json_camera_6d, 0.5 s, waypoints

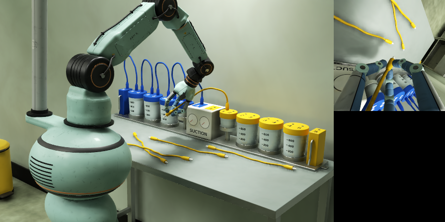R 20 0 2023, -52 76 38, -64 -64 42, 15, tips 0 -15 147, 14 8 147, -13 7 147. Base. Camera 676, 0 -96 -27
{"arm": {"position": [0.020, 0.000, 2.023], "rotation": [-0.568, 0.028, -0.823, -0.640, -0.644, 0.419], "gripper": 0.015, "thumb": [0.000, -0.015, 0.147], "index": [0.014, 0.008, 0.147], "middle": [-0.013, 0.007, 0.147]}, "base": [0.000, 0.000, 0.000]}

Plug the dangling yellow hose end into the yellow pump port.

{"arm": {"position": [0.020, -0.001, 2.020], "rotation": [-0.568, 0.027, -0.823, -0.639, -0.645, 0.419], "gripper": 0.015, "thumb": [0.000, -0.015, 0.147], "index": [0.013, 0.008, 0.146], "middle": [-0.014, 0.008, 0.147]}, "base": [0.000, 0.000, 0.000]}
